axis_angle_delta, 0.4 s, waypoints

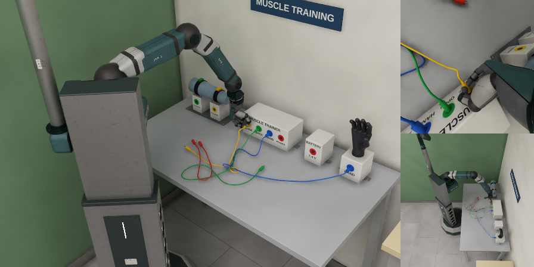R 400 -503 54, -21 -65 -73, 49 58 -65, 0, tips 21 36 106, 18 57 109, 7 45 63. Base. Camera -1363 -349 1228, 83 3 -56, 0 -100 -6

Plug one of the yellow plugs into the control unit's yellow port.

position: -0.1 0.1 -0.1; rotation: 0.91 -0.14 -0.38 0.3; gripper: 1.5; thumb: -0.3 -1.0 0.1; index: -0.1 1.0 -0.1; middle: 0.0 -0.2 0.7
base: 0.0 0.0 0.0
